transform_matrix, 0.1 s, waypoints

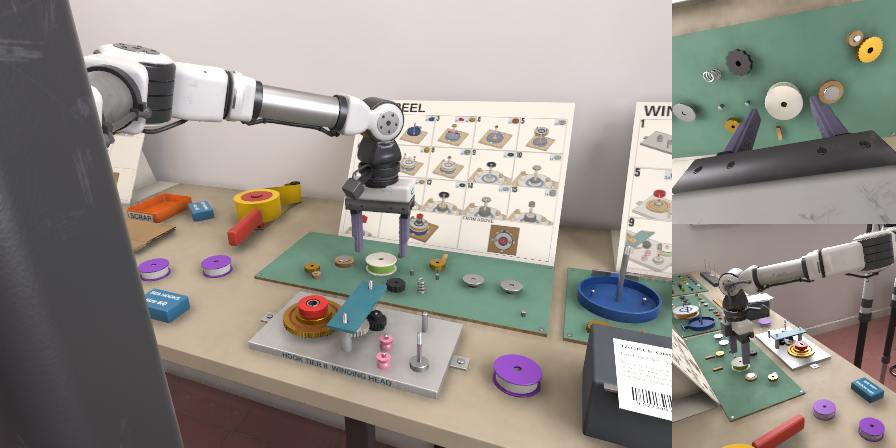R 810 -142 45, 0 0 -100, 12 99 0, 70. Base. Camera 44 -266 411, 89 24 -38, 24 -97 -5
matrix: -0.993 0.117 -0.002 0.810 0.117 0.993 -0.003 -0.142 0.002 -0.003 -1.000 0.045; gripper: 0.070
base: 0.000 0.000 0.000

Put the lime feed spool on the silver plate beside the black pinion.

matrix: -0.992 0.123 -0.003 0.809 0.123 0.992 0.005 -0.142 0.003 0.004 -1.000 0.033
base: -0.001 0.000 0.000
